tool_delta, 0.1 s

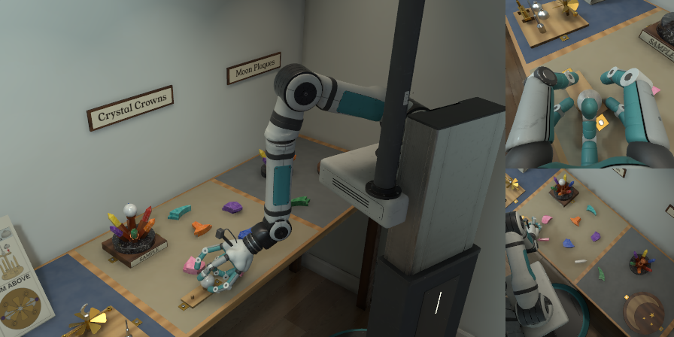R -124 931 1086, -79 57 -22, 29 66 69, 49, tips 0 -41 147, 38 -12 147, 21 30 147, 12 -17 103, -35 -11 147. Camera 1776, 0 47 88, 100 -1 0

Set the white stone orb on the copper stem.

R500500500500500500496t500500501i500500500m495494502r500500501l507502502
